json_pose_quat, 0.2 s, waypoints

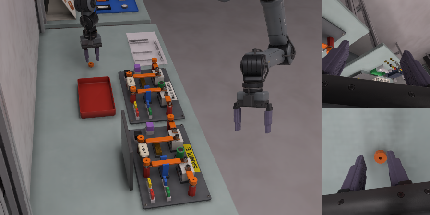R 334 -445 54, -1 0 -100, 91 -42 -1, 40. L 363 505 237, 31 41 -86, -26 90 34, 94. Base. Camera 1312 992 1098, -57 -55 -61, -72 69 5
{"right": {"position": [0.334, -0.445, 0.054], "rotation": [0.002, -0.844, -0.536, 0.002], "gripper": 0.040}, "left": {"position": [0.363, 0.505, 0.237], "rotation": [0.183, -0.100, 0.958, 0.197], "gripper": 0.094}, "base": [0.000, 0.000, 0.000]}

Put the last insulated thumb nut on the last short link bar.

{"right": {"position": [0.336, -0.457, 0.050], "rotation": [0.000, -0.845, -0.535, 0.002]}}
